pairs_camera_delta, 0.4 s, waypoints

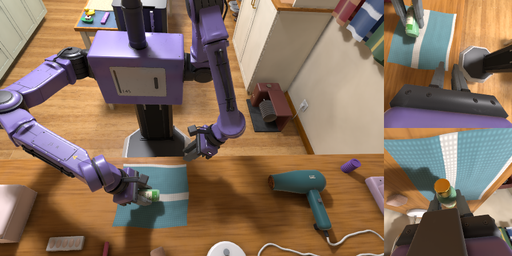R -150 221 680, 43 51 74, -10 -79 60, 37. L -14 93 729, -63 50 60, -3 -78 62, 21. Base. Camera 740, 6 -57 -82

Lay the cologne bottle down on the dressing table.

R: position x=+32 y=+16 z=+23 rotation rx=+3.3 ry=+10.6 rz=-2.8 grip=-37 | L: position x=+0 y=+0 z=+0 | base forward=+0 left=+0 turn_left=+0.0
